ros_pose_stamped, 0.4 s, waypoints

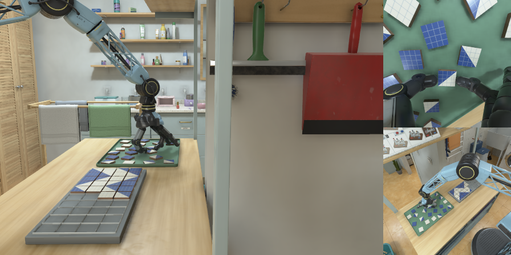R 725 498 13, 2 3 -100, 67 74 3, 39, tips 0 -32 158, 30 124 157, 0 30 160, -30 125 157. Camera 1041 -839 364, -10 98 -18, 99 10 0
pose: {position: {x: 0.7252, y: 0.4981, z: 0.0132}, orientation: {x: 0.358, y: 0.934, z: 0.016, w: 0.006}}
gripper: {position: 0.0387}
thumb: {thumb_x: 0.0000, thumb_y: -0.0325, thumb_z: 0.1578}
index: {index_x: 0.0303, index_y: 0.1245, index_z: 0.1569}
middle: {middle_x: 0.0000, middle_y: 0.0296, middle_z: 0.1598}
ring: {ring_x: -0.0303, ring_y: 0.1249, ring_z: 0.1567}

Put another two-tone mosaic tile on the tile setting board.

pose: {position: {x: 0.7251, y: 0.4981, z: 0.0130}, orientation: {x: 0.358, y: 0.934, z: 0.016, w: 0.006}}
gripper: {position: 0.0276}
thumb: {thumb_x: 0.0000, thumb_y: -0.0265, thumb_z: 0.1577}
index: {index_x: 0.0303, index_y: 0.1238, index_z: 0.1577}
middle: {middle_x: 0.0000, middle_y: 0.0246, middle_z: 0.1598}
ring: {ring_x: -0.0303, ring_y: 0.1253, ring_z: 0.1566}
